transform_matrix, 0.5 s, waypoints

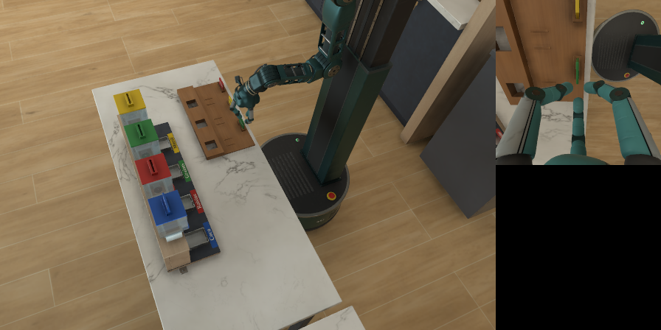R 352 -15 91, 1 0 -100, -87 50 -1, 22, tips 0 -19 152, 17 10 153, -17 10 153. Base. Camera 834 933 1347, -27 -49 -83, -92 40 6
matrix: -0.500 -0.866 0.006 0.352 -0.866 0.500 -0.001 -0.015 -0.002 -0.006 -1.000 0.091; gripper: 0.022; thumb: 0.000 -0.019 0.152; index: 0.017 0.010 0.153; middle: -0.017 0.010 0.153
base: 0.000 0.000 0.000

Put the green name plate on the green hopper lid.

matrix: -0.500 -0.866 -0.001 0.357 -0.866 0.500 -0.001 -0.015 0.001 0.000 -1.000 0.089; thumb: 0.000 -0.020 0.153; index: 0.017 0.009 0.153; middle: -0.016 0.010 0.153
base: -0.005 0.000 0.000
